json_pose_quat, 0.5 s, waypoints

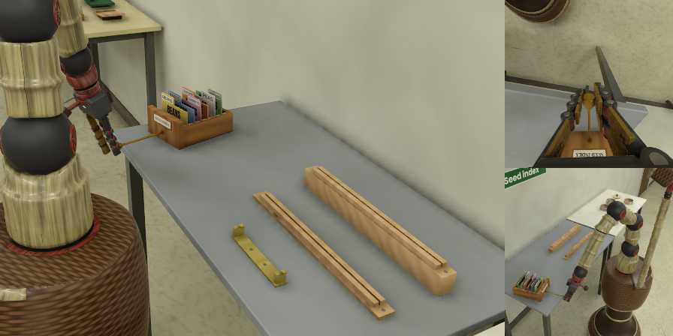R 477 223 32, 28 -10 -96, 32 95 0, 21. Base. Camera -656 -765 775, 79 39 -48, 46 -89 4
{"arm": {"position": [0.477, 0.223, 0.032], "rotation": [0.146, 0.159, 0.976, -0.026], "gripper": 0.021}, "base": [0.000, 0.000, 0.000]}

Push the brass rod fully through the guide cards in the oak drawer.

{"arm": {"position": [0.485, 0.220, 0.031], "rotation": [0.140, 0.160, 0.977, -0.022], "gripper": 0.000}}
